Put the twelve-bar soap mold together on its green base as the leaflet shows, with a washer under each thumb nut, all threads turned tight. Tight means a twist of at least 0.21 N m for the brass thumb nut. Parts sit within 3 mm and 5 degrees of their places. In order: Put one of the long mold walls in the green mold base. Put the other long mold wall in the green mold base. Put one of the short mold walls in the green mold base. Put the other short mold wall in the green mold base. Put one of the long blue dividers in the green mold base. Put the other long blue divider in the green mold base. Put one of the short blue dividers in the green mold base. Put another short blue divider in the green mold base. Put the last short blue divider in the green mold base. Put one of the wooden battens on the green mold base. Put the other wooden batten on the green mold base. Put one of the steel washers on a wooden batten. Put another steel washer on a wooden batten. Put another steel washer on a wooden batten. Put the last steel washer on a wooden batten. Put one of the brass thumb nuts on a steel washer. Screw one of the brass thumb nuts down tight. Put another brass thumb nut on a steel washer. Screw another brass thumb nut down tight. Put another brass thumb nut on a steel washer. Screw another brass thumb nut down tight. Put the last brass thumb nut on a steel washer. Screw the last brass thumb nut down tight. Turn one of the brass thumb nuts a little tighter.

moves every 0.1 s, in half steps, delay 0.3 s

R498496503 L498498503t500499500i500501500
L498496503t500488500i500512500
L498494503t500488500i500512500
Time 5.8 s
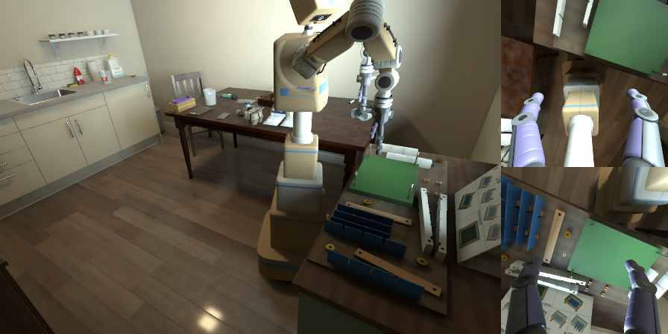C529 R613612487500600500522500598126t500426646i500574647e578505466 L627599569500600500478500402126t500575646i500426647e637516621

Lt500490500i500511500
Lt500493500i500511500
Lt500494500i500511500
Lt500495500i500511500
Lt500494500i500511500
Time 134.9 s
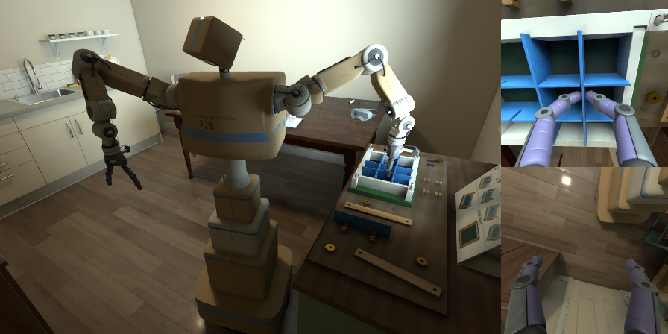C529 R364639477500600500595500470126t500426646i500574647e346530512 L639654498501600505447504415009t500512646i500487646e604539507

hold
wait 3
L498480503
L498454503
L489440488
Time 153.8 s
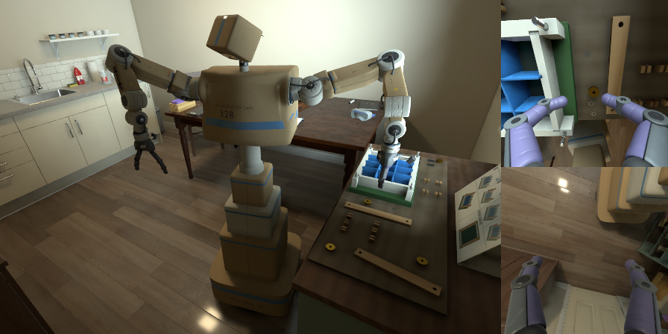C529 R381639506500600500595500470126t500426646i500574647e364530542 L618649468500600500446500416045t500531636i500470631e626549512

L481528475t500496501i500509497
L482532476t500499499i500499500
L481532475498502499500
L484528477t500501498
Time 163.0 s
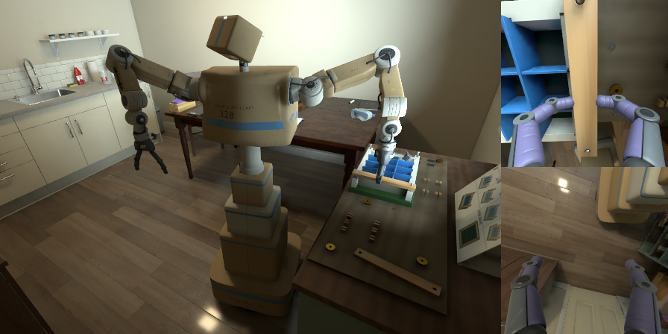C529 R381639506500600500595500470126t500426646i500574647e364530542 L624653483501600499446500416028t500523630i500479630e625544523

hold
hold
hold
L499492504
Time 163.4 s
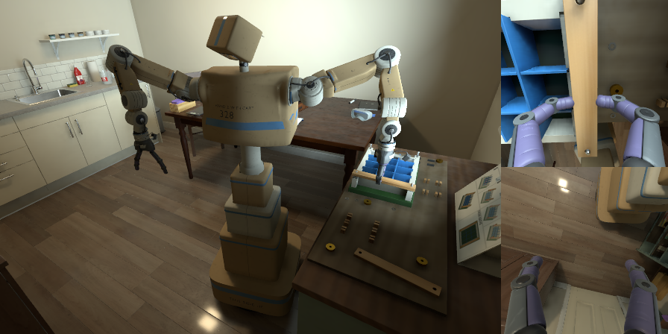C529 R381639506500600500595500470126t500426646i500574647e364530542 L624654483501600499446500416028t500523629i500479630e626545523

L499488504
L502490501
L504494501
L505498503
L503498507
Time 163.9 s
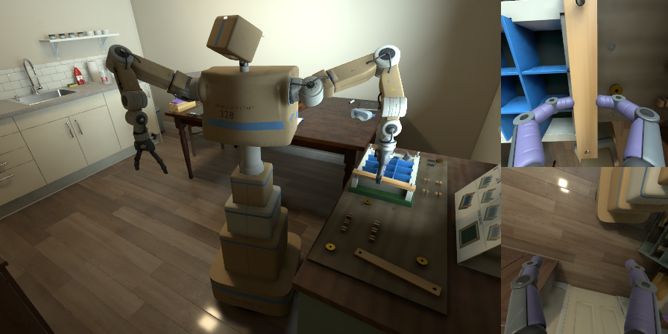C529 R381639506500600500595500470126t500426646i500574647e364530542 L624653483501600499446500416028t500523630i500479630e625544523

L502498508
L500498510
L499496509
L496496509
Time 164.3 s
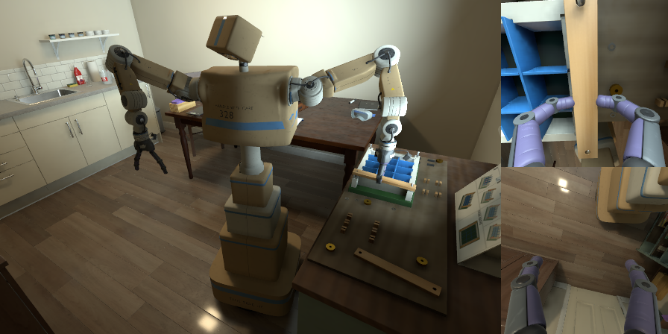C529 R381639506500600500595500470126t500426646i500574647e364530542 L624653483501600499446500416028t500524630i500479630e625544524

L493498507
L492498504
L493496503
L493496500
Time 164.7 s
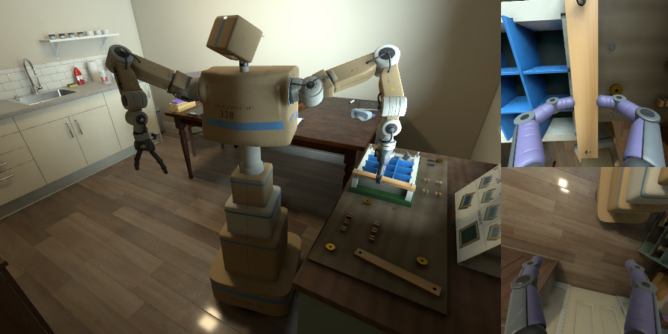C529 R381639506500600500595500470126t500426646i500574647e364530542 L624653484502600499447500415028t500524630i500480630e625544524

L494496498
L497496498
L498496499
L503496499
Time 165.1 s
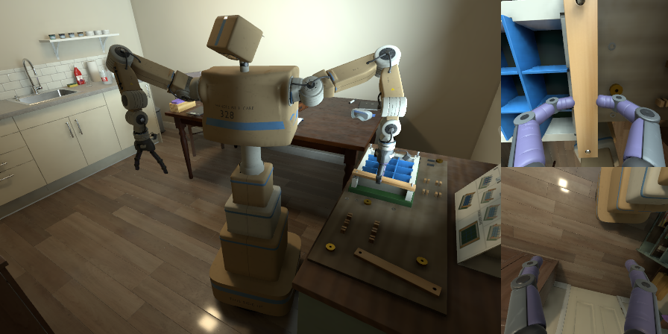C529 R381639506500600500595500470126t500426646i500574647e364530542 L624653483502600499447500415028t500524630i500479630e625544523

L504496501
L505498503
L501500506
L498502506
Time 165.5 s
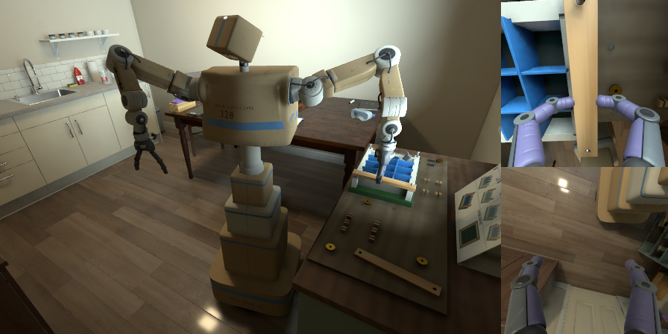C529 R381639506500600500595500470126t500426646i500574647e364530542 L624653483501600499446500416028t500524630i500479630e625544523

L497502505
L498500503
hold
hold
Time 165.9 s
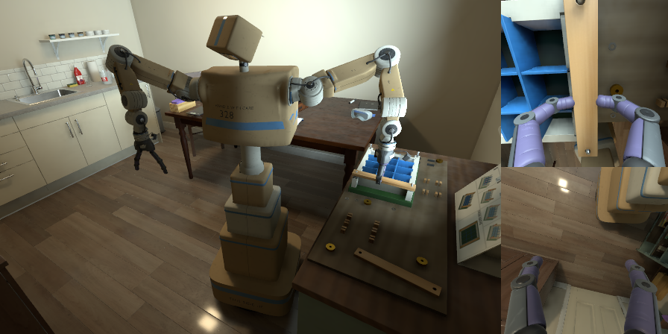C529 R381639506500600500595500470126t500426646i500574647e364530542 L624653483502600499446500416028t500524630i500479630e625544523

L498488503
L498480503
L498472503
L498466503
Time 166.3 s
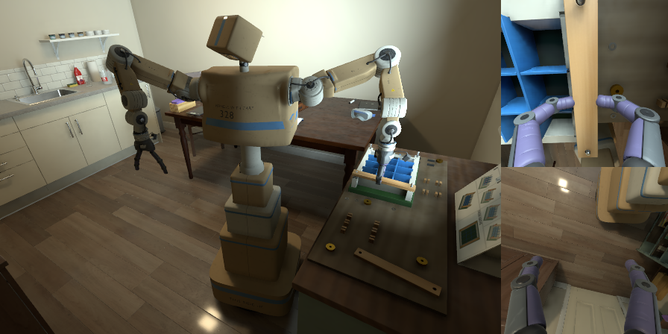C529 R381639506500600500595500470126t500426646i500574647e364530542 L624653483501600499446500416028t500524630i500479630e625544523

L498464503
L498466503
L498478503
hold
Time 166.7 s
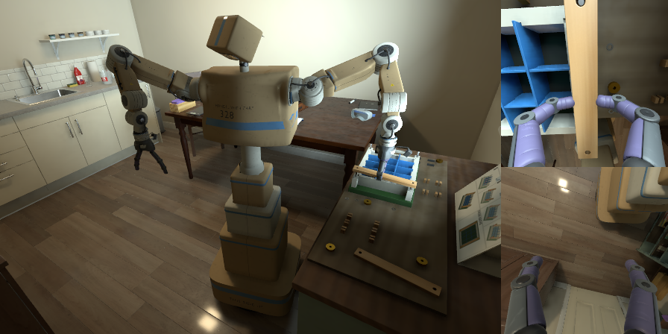C529 R381639506500600500595500470126t500426646i500574647e364530542 L624647483502600499446500416028t500524630i500479630e624541526

hold
hold
L501510503495500494500
L501518503491500489500
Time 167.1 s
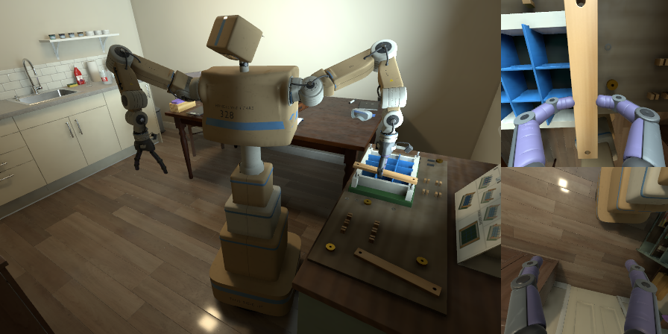C529 R381639506500600500595500470126t500426646i500574647e364530542 L623645484501600499446500416028t500524630i500479630e623539526

L499512502492500490500
hold
hold
hold
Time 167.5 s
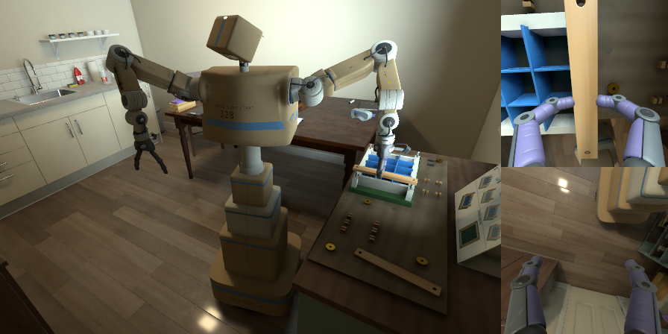C529 R381639506500600500595500470126t500426646i500574647e364530542 L624648484507600495446500416028t500524630i500479630e624540527

L499500502
L499502502
L499504502
L501506503
L501508503
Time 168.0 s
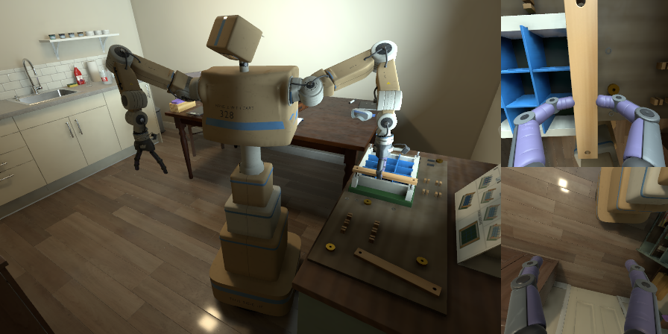C529 R381639506500600500595500470126t500426646i500574647e364530542 L624648483507600495446500416028t500524630i500479630e624541527

L499508502
hold
hold
hold
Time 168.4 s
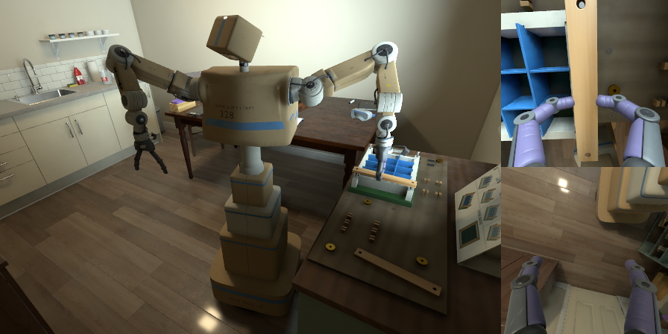C529 R381639506500600500595500470126t500426646i500574647e364530542 L624650483507600495446500416028t500524630i500479630e624542526

L499508502498500496500
L501518503496500495500
L498514503e506514499
hold
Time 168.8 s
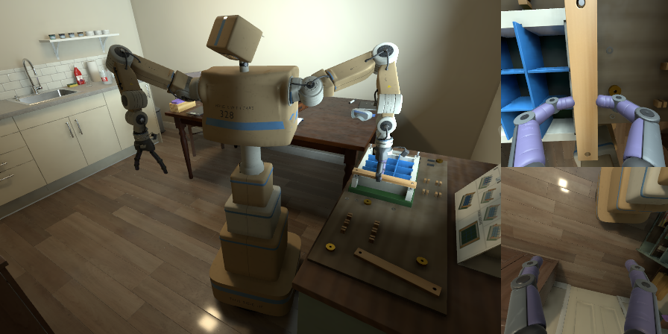C529 R381639506500600500595500470126t500426646i500574647e364530542 L624651483508600495447500415028t500524630i500479630e625542525

hold
hold
L501502503
L501508503
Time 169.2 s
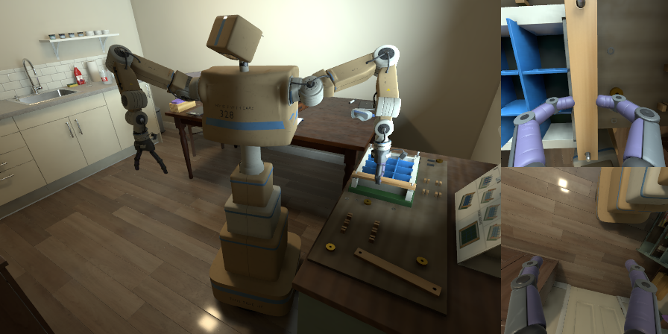C529 R381639506500600500595500470126t500426646i500574647e364530542 L624654483510599493447499415028t500524630i500479630e625544525

hold
hold
hold
hold
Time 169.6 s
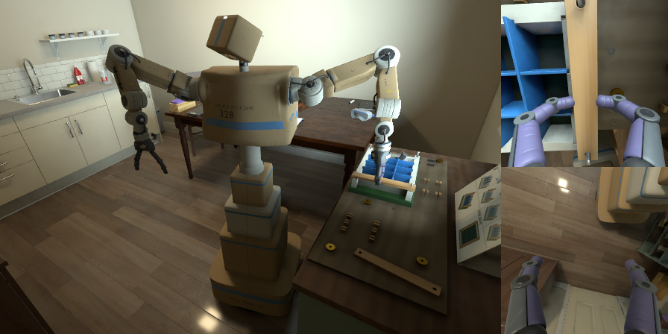C529 R381639506500600500595500470126t500426646i500574647e364530542 L624655483509599493447499416028t500524630i500479630e626545525

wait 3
L499498504t500493497i500510496
Lt500499500i500501500
L499496504t500502500i500498500
Lt500504500i500496500
Lt500508501i500491500
Lt500508501
Lt500503500
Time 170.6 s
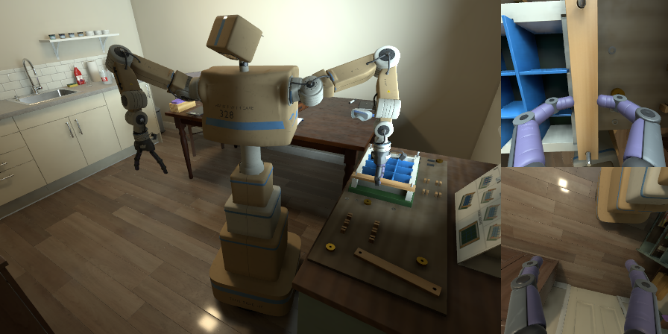C529 R381639506500600500595500470126t500426646i500574647e364530542 L624655484510599493447500416032t500526630i500478631e626545525

Lt500499499
hold
hold
Lt500499500
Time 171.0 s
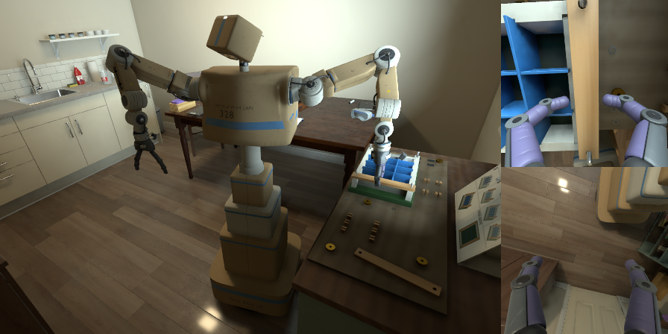C529 R381639506500600500595500470126t500426646i500574647e364530542 L624655484509599493447499416046t500532630i500469631e626545525

hold
L499484502
L501462503
L501458503
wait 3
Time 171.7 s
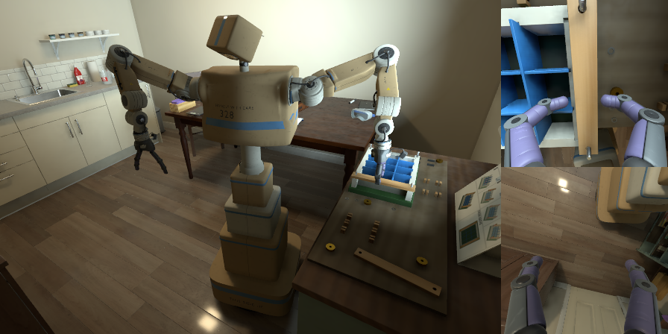C529 R381639506500600500595500470126t500426646i500574647e364530542 L624650484510599493446499416045t500531630i500469631e624542527

hold
L499496502
hold
B504500500
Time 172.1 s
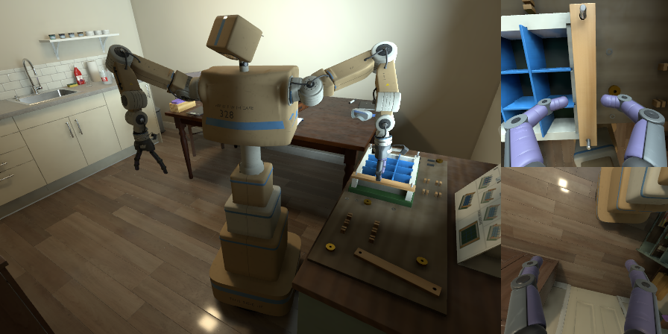C529 R381639506500600500595500470126t500426646i500574647e364530542 L624649484509599493446499416045t500531630i500469631e624541527

B511501500
B519502500
B526502501
B533502501
